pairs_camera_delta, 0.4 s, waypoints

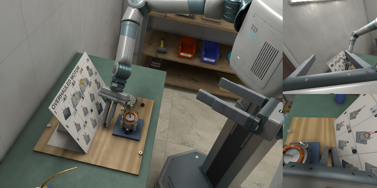R -167 138 1184, -31 94 17, -93 -33 18, 12. L 180 -12 624, -76 -47 45, 60 -24 76, 128. Base. Camera 1783, 13 -72 -68

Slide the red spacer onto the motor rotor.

R: position x=+8 y=-20 z=-18 rotation rx=+0.0 ry=+0.2 rz=+0.1 grip=-4 | L: position x=+0 y=+0 z=+0 | base forward=+0 left=+0 turn_left=+0.0
